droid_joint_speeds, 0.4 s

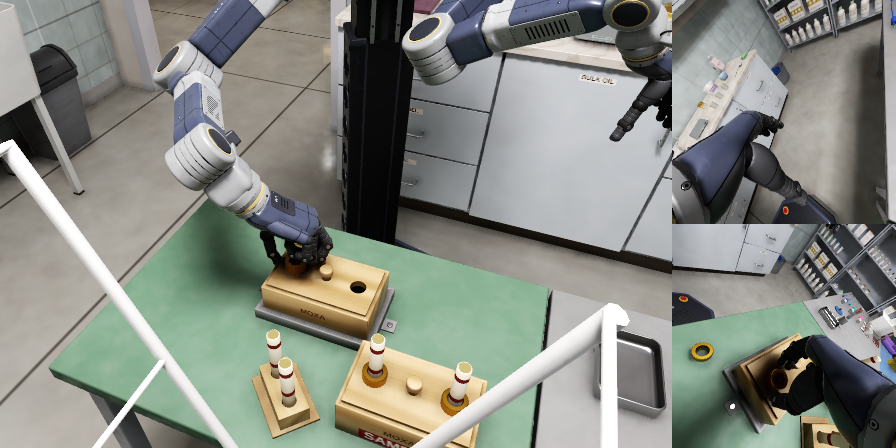R joints 52 56 -68 65 87 -88 -83, 505 -262 102, 0 0 -100, 3 100 0, 40, tips 15 19 124, 24 74 125, 7 75 125, -10 40 66, -21 39 59. L joints -43 66 65 98 -96 -93 51, 448 315 255, 4 -2 -100, 20 -98 3, 96, tips 15 12 123, 21 -106 124, 4 -106 125, -13 -107 122, -28 -104 102. Torso joints 656. Base. Camera 1086 -282 682, -74 11 -66, 14 99 1

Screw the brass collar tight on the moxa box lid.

[-0.45, 0.25, -0.10, -0.63, 0.16, -0.44, -1.08, 0.64, -0.001, 0.009, 0.000, 0.000, -0.009, 0.000, 0.000, -0.011, 0.000, 0.000, 0.000, 0.000, 0.000, 0.000, 0.000, -0.01, 0.00, 0.00, 0.01, 0.00, 0.00, 0.00, 0.00, 0.000, 0.000, 0.000, 0.000, 0.000, 0.000, 0.000, 0.000, 0.000, 0.000, 0.000, 0.000, 0.000, 0.000, 0.000, 0.002, 0.000, 0.000, 0.000]
